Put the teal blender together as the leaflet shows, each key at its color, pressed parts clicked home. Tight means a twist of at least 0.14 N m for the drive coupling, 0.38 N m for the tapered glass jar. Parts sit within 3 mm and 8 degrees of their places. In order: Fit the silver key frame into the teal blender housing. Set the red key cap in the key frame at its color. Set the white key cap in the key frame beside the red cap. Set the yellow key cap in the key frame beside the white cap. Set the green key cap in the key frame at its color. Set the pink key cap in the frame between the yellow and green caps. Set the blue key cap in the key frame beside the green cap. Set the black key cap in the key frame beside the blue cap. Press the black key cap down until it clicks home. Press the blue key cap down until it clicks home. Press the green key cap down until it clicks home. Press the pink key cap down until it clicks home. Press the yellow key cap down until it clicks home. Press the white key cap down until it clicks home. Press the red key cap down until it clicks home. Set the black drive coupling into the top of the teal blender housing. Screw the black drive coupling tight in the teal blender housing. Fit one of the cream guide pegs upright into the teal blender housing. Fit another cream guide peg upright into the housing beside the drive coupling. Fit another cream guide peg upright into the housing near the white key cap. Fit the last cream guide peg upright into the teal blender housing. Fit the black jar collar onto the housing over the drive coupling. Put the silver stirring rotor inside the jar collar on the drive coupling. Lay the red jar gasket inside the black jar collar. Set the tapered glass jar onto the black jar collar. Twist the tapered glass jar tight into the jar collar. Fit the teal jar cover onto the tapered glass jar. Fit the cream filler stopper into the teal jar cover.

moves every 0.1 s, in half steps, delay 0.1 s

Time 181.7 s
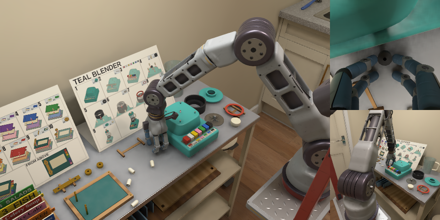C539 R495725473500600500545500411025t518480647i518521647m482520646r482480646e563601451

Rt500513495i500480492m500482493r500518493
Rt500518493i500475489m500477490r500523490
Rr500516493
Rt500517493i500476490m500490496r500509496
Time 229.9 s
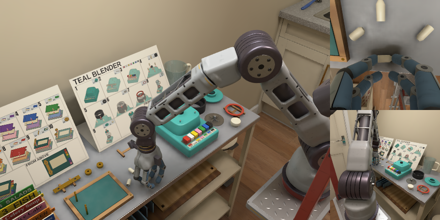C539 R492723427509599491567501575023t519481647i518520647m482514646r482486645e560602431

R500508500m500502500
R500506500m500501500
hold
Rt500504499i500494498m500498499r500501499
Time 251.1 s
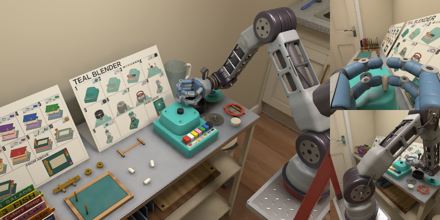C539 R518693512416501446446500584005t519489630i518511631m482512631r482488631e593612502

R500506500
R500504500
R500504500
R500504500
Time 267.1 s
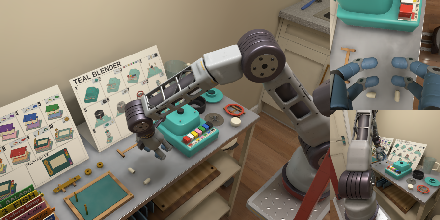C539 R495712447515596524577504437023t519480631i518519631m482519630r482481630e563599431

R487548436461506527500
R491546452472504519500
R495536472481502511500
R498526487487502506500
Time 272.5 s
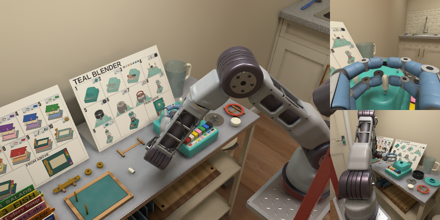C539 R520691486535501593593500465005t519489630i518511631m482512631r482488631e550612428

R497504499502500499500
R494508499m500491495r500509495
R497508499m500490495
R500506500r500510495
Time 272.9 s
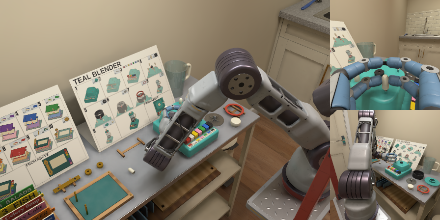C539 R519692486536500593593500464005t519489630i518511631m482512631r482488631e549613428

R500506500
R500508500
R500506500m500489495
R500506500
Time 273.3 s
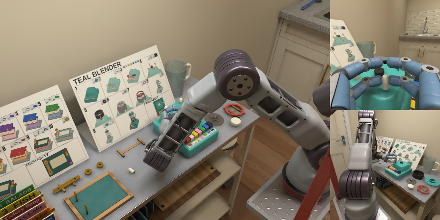C539 R520693486535500593593500465005t519489630i518511631m482512631r482488631e548614428

R500504500r500510495
R500504500m500489494r500511495
R500504500
Rm500488494
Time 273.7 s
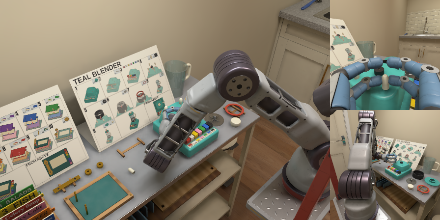C539 R520694486535500594594500465005t519489630i518511631m482512631r482488631e548615428

Rr500511494
hold
Rm500488493
R500504500
Rr500512494
R500508500m500487493
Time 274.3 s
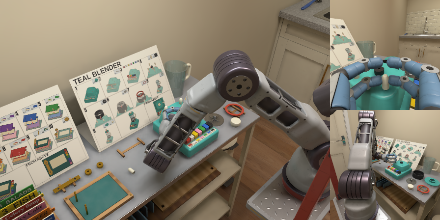C539 R520694486535500594594500465005t519489630i518511631m482512631r482488631e548615428

R500510500
R500510500r500512493
R500510500
R498512501
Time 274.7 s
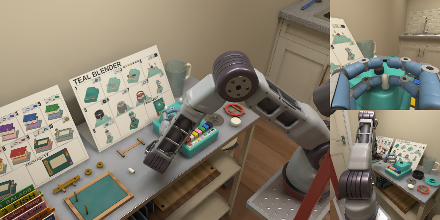C539 R520695486535500594594500465005t519489630i518511631m482512631r482488631e547615428

R499512503
R501512502r500512493
Rm500486492
hold
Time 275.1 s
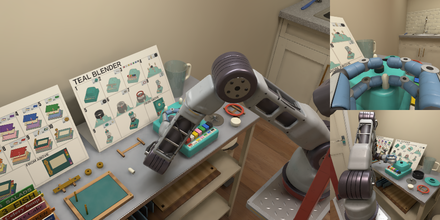C539 R520696486535500594594500465005t519489630i518511631m482512631r482488631e547616428

Rr500513493
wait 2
R499504503t500498500i500502500m500488492r500511493
R499502503t500494500i500505500m500491493r500507494
R499500503t500491500i500508500m500496494r500503495
R502500503500500500500m500497494r500501496
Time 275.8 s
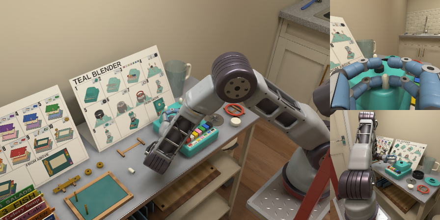C539 R520696486535500594594500465010t519487631i518513631m482513630r482488630e547616428

R501498502t500497500m500498495r500500497
Rm500499497r500499498
Rm500500499r500498499
R498496501m500501501r500498501
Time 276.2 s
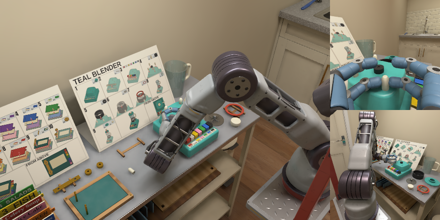C539 R520696486535500594594500465022t519481631i518519631m482514626r482486627e547616428

R498482501m500502501r500497502
R496468498500500507500m500503502r500496503
R481474484502502538500m500503502r500496503
R461490469505504570500m500503503
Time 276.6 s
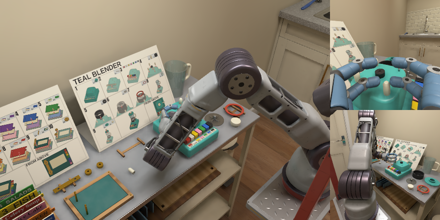C539 R518691485536504593593511464022t519481631i518519631m482516628r482482630e550612428

R453504464507508590500m500503502
R457512466507514598500
R462514470507520598500
R466514472506524596500
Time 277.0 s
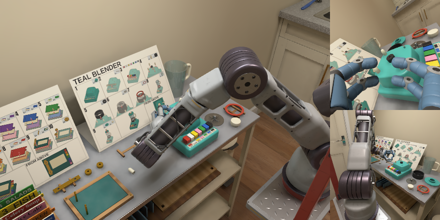C539 R510693479535521591567563460022t519481631i518519631m482519630r482481631e551611425

R467514474506528593500
R468514476506532593500
R470514477505536591500
R471512479504542590500
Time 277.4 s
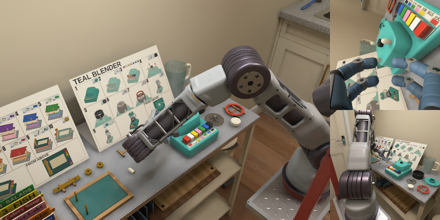C539 R502697472532543584492590457022t519481631i518519631m482519630r482481631e553609424

R472512481503546588500
R474512479502550587500
R474512479499556583500
R475512481499560579500
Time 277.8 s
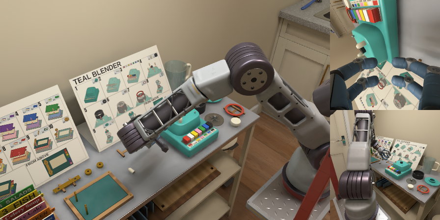C539 R496700467528562573427564475022t519481631i518519631m482519630r482481631e555607425

R476512483498562574500
R475514481497566573500
R475514481496570571500
R475514481495574567500
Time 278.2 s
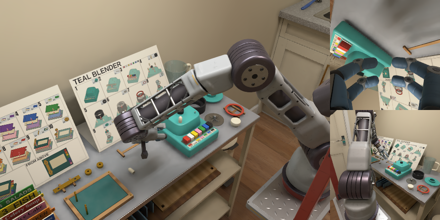C539 R491703463524575561403521512022t519481631i518519631m482519630r482481631e555606427

R475514481493576563500
R475516481492580559500
R473516482490582553500
R473520482488584550500
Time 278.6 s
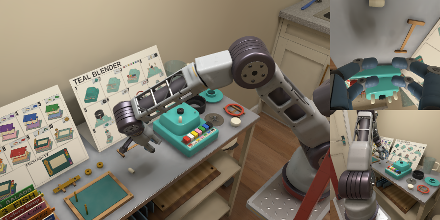C539 R485707459518587545425482564022t519481631i518519631m482519630r482481631e556605430

R475520481486586546500
R474520479485588542500
R471522479485590537500
R470524477482592534500
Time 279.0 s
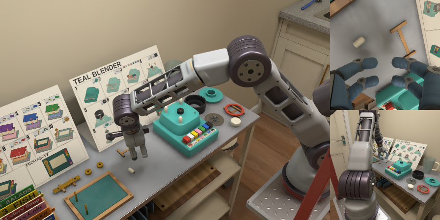C539 R478712453510596524496476597022t519481631i518519631m482519630r482481631e555607434

R470528477481590528500
R470530477479588522500
R472532481480576516500
R477530484484560511500
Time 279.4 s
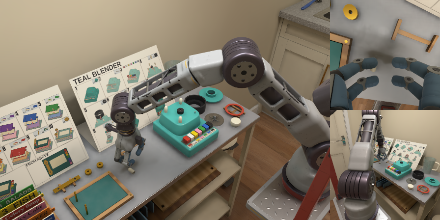C539 R472718448504600508553491584022t519481631i518519631m482519630r482481631e552609436

R488526489490540507500
R494516495493524505500
R499508498497510502500
hold
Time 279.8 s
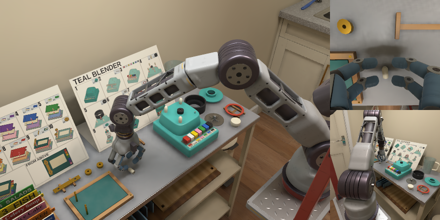C539 R470722446500600500574500567022t519481631i518519631m482519630r482481631e550612438

R500500500500500500500
hold
R500502500
R500510500
R500520500500502500500
R500528500
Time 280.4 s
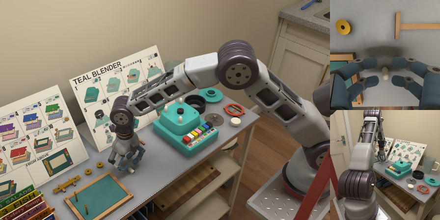C539 R470723446500600500574500567022t519481631i518519631m482519630r482481631e550612438

R500530500
R500524500
R500516500
hold
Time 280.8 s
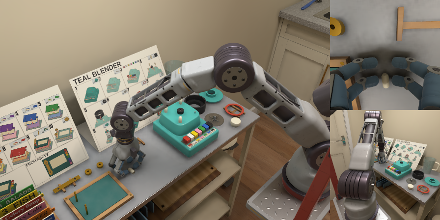C539 R470729446500600500575500567022t519481631i518519631m482519630r482481631e548615438

hold
hold
Rt500504500i500496500m500497500r500503500
Rt500506500i500495500m500496500r500505500
Ri500495500m500496500r500505500
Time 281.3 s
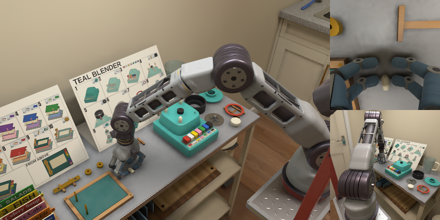C539 R470730446500600500575500567018t519483631i518517631m482518630r482482631e548615438

Rt500503500i500495500m500496500r500505500
Rt500502500i500496500m500496500r500504500
Rt500503500m500496500r500503500
Rt500502498i500494497m500494497r500506497
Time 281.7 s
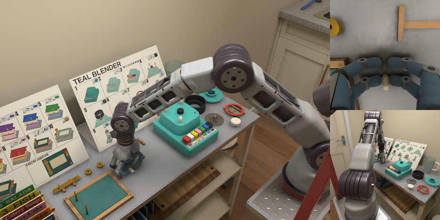C539 R470730446500600500575500567008t519487631i518512631m482514631r482487631e548615438

Rt500506495i500488492m500487492r500513492
Rt500508493i500485489m500483489r500518488
Rt500505496i500491494m500486491r500515490
Rt500501500i500497499m500490495r500511494
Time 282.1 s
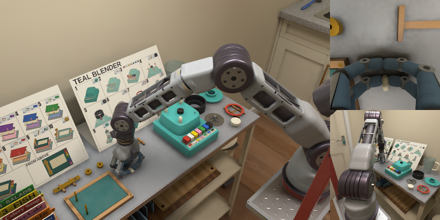C539 R470730446500600500575500567000t519492627i518504626m482512629r482488629e548615438

Rt500497502i500503502m500496498r500505498
Rt500494503i500507503m500499500r500501500
Rt500498503i500506504m500498501r500501501
Rm500497501
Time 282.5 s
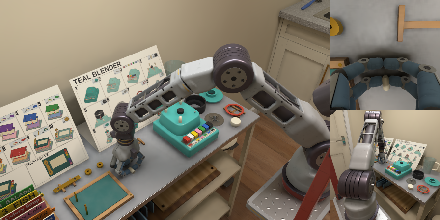C539 R470730446500600500575500567004t519488629i518508628m482514630r482488630e548615438

Ri500502502m500496501r500502501
Rm500495500r500503500
R500490500
R501472502499498503500m500495499r500504499
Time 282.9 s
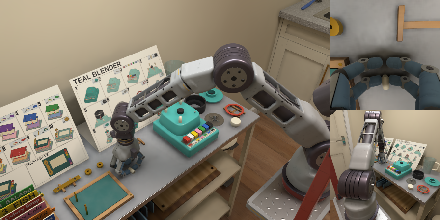C539 R470730446500600500575500567006t519489630i518511630m482513632r482487632e548615438

R510440508496492512500m500495498
R521412517492484523500m500495497r500505498
R538402530490474534500m500494497r500506497
R553410541490468541500
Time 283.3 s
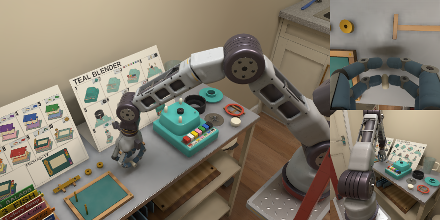C539 R472718448491600497570508571006t519489631i518511631m482512632r482487632e556606439

R559424547492470545500m500494497r500506496
R557442543495472542500m500494496r500507496
R552458540497474538500
R548466537498478536500r500507496
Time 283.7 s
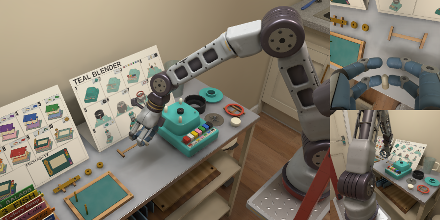C539 R482701456463592486546532583006t519489631i518511631m482512632r482487632e579589444

R545470537500480534500r500508496
R544472535501480533500m500493496
R544476535502480535500r500508495
R548478537503480539500
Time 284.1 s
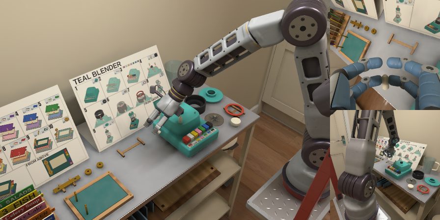C539 R492694464443579478524541588006t519489631i518511631m482512631r482487631e593583448

R553478541506478544500r500509495
R561476550509478552500m500492496
R569476557510480556500
R576480564511482561500r500509495
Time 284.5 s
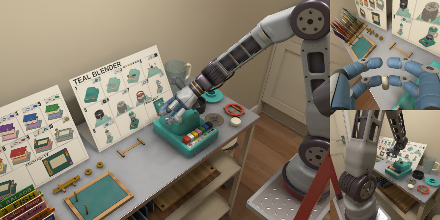C539 R503688473424558471496541591006t519489631i518511631m482512631r482487631e600582453

R584484568513482564500
R588494570516488562500m500491495r500510495
R584504568514492556500
R568522555511494544500
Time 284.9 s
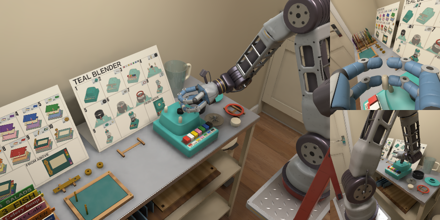C539 R520684488409523466471523593006t519489631i518511631m482512631r482488631e603587471

R550536541507496531500
R529536521504496519500r500511495
R514528510502498510500m500490495
R504516502
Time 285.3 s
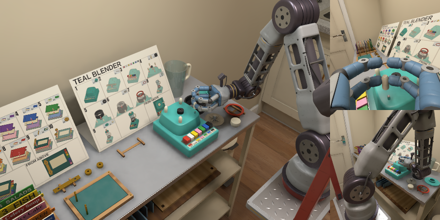C539 R531689497406502465465509593006t519489631i518511631m482512631r482488631e602598491

R500506500499500503500r500511494
hold
Rm500489495
Rr500512494
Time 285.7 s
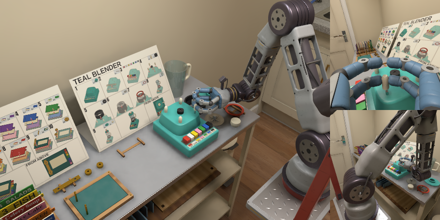C539 R532691497406500465465508593006t519489631i518511631m482512631r482488631e602601494

hold
R499502498506498501500r500512493
R499506498511498502500
R500508500m500488494r500512493
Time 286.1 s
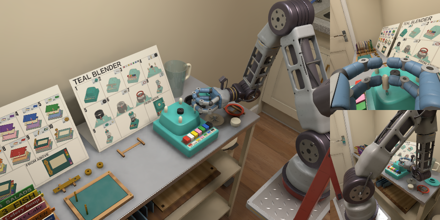C539 R532691497407500464464505593006t519489631i518511631m482512631r482488631e601601494

R502508499
R500508500
R500506500
R500506500r500513493
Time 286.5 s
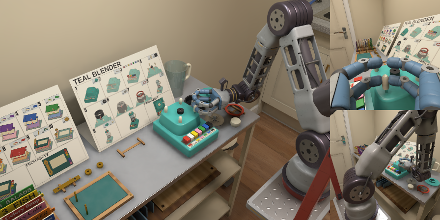C539 R532693497407501464464503593006t519489631i518511631m482512631r482488631e601602495

R500506500m500487493
R500506500
Rr500513492
hold
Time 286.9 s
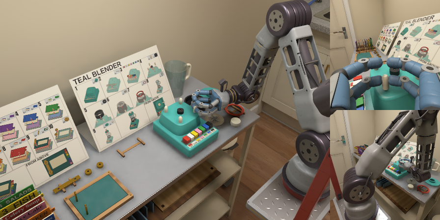C539 R532694497407501464464503593006t519489631i518511631m482512631r482488631e601603496

R500502500
hold
Rm500486493
hold
R500504500m500486492r500514492
hold
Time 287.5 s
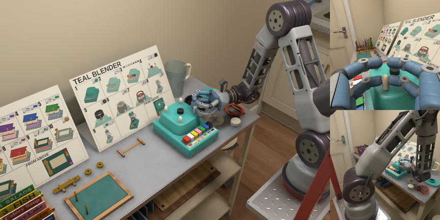C539 R532694497407501464464503593006t519489631i518511631m482512631r482488631e601603496

R500506500
R500508500
R500510500
R500512500m500485492
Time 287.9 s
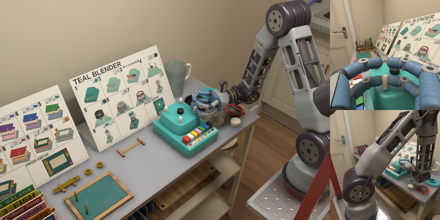C539 R532694497407501464464503593006t519489631i518511631m482512631r482488631e600604497

Rr500514491
R500512500
hold
R499508498r500515491
